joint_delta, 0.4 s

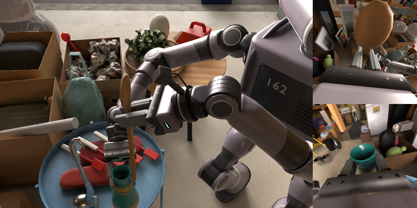R joints 44 53 -55 82 -42 32 -79, 580 -225 736, 56 78 -26, 81 -59 -1, 51. L joints 90 -12 -46 57 -122 61 3, 576 -182 1052, 50 -75 -43, -83 -55 -1, 19. Torso joints 185. Camera 820 164 1499, -49 -51 -70, -72 70 0

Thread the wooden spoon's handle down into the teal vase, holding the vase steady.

R546423478446480588487490 L500501500502500500501481
